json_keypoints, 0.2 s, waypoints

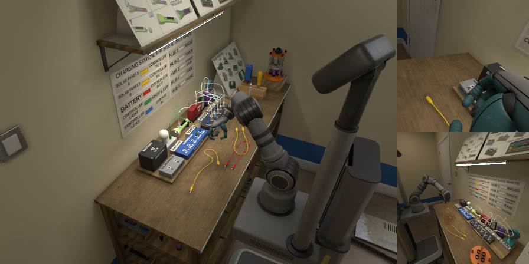R 383 -154 203, -25 40 -88, 85 53 0, 12, tips 14 22 91, 14 58 92, 5 37 63. Base. Camera 16 789 1002, 36 -72 -60, -90 -44 0
{"arm": {"points": [412.7, -202.3, 308.5, 369.1, -162.9, 202.6, 396.6, -145.6, 202.7], "thumb": [14.3, 21.9, 90.5], "index": [14.2, 57.5, 91.7], "middle": [5.5, 36.6, 62.6]}, "base": [0.0, 0.0, 0.000]}

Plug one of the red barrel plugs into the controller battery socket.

{"arm": {"points": [374.3, -276.5, 264.4, 334.1, -208.2, 172.7, 365.8, -197.8, 172.7], "thumb": [14.2, 21.0, 90.4], "index": [14.3, 57.6, 91.7], "middle": [5.5, 37.0, 63.1]}, "base": [0.0, 0.6, 0.000]}
